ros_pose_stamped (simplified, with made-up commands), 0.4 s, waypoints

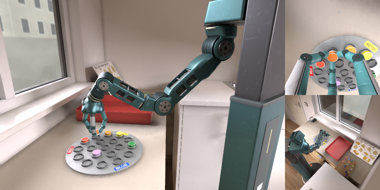R 330 487 862, 0 0 -100, -84 -54 0, 24, tips 0 -21 152, 19 11 152, -17 10 152. Base. Camera -394 735 1239, 79 -55 -27, -58 -82 -1
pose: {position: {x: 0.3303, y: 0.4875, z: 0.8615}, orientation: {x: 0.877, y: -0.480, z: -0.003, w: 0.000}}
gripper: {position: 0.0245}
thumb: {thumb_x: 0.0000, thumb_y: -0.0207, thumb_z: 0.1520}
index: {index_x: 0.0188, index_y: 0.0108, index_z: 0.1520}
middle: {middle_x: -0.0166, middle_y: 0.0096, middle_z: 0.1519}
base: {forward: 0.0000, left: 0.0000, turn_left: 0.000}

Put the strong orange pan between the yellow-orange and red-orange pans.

pose: {position: {x: 0.3303, y: 0.4874, z: 0.8485}, orientation: {x: 0.877, y: -0.481, z: -0.003, w: 0.000}}
gripper: {position: 0.0095}
thumb: {thumb_x: 0.0000, thumb_y: -0.0104, thumb_z: 0.1477}
index: {index_x: 0.0048, index_y: 0.0019, index_z: 0.1450}
middle: {middle_x: -0.0043, middle_y: 0.0027, middle_z: 0.1456}
base: {forward: 0.0001, left: 0.0000, turn_left: 0.000}
